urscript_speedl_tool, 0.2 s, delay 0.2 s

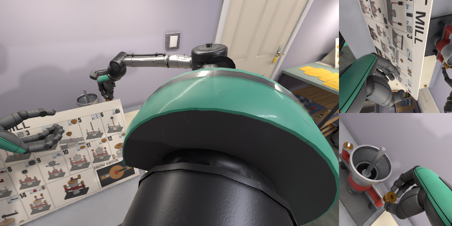R -274 402 611, -3 100 1, -81 -3 59, 22, tips 20 25 125, 20 65 126, 2 59 126, -10 42 62, -22 40 56. L -301 281 303, 53 17 83, 4 -98 18, 30, tips 15 -24 124, 21 -69 126, 4 -69 125, -12 -70 122, -28 -72 109. Base. Head -73 38. Camera 565, 3 62 78, 100 -4 0

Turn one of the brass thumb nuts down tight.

speedl(in_tool([0.000, 0.000, 0.000, 0.00, 0.00, 0.00]), a=5) # right
rq_move(179) # right
set_thumb([-0.048, 0.005, -0.001]) # right
set_index([0.042, -0.020, 0.000]) # right
set_middle([0.040, 0.023, -0.001]) # right
set_ring([0.000, 0.000, 0.000]) # right
set_little([0.000, 0.000, 0.000]) # right
speedl(in_tool([0.000, 0.000, 0.000, 0.00, 0.00, 0.00]), a=5) # left
rq_move(176) # left
set_thumb([0.000, 0.000, 0.000]) # left
set_index([0.000, 0.000, 0.000]) # left
set_middle([0.000, 0.000, 0.000]) # left
set_ring([0.000, 0.000, 0.000]) # left
set_little([0.000, 0.000, 0.000]) # left
set_base([0.000, 0.000, 0.00])
set_head([0.00, 0.00])
